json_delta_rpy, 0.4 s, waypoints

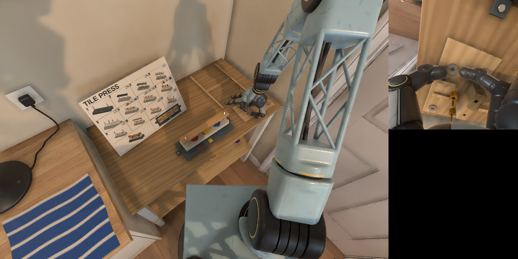R 629 -77 814, 0 1 -100, 61 79 1, 22, tips 0 -24 158, 30 124 157, 0 21 160, -30 125 157. Base. Head 1 59. Camera 8 205 1646, 52 1 -85, 2 -100 0

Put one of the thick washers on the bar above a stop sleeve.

{"arm": {"position": {"x": 0.2, "y": -0.1, "z": -3.8}, "thumb": {"thumb_x": 0.0, "thumb_y": 0.3, "thumb_z": 0.1}, "index": {"index_x": 0.0, "index_y": 0.1, "index_z": -0.1}, "middle": {"middle_x": 0.0, "middle_y": 0.3, "middle_z": 0.2}, "ring": {"ring_x": 0.0, "ring_y": 0.0, "ring_z": 0.2}}, "base": {"forward": -0.2, "left": 0.0, "turn_left": 0.0}, "head": {"pan": 0.0, "tilt": 0.1}}
